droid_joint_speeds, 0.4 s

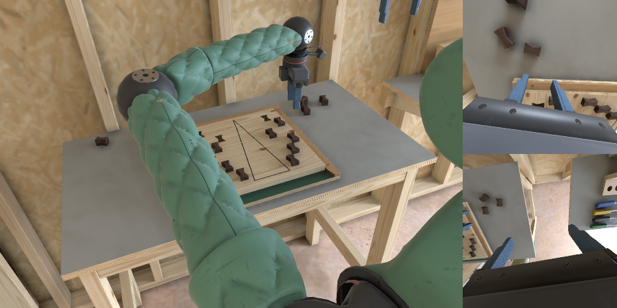R joints 134 64 -119 92 -72 101 -155, 744 -543 279, 0 0 -100, 0 -100 0, 110. L joints 99 5 -95 79 -80 88 -33, 792 -223 68, 0 1 -100, -96 29 1, 46. Torso joints 527. Camera -42 360 641, 73 -32 -61, -44 -90 -6

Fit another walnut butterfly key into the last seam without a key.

[0.00, -0.01, 0.00, 0.01, 0.00, 0.00, 0.01, 0.00, -0.07, -0.23, -0.01, -0.29, -0.03, -0.02, -0.12, 0.58, 0.000]
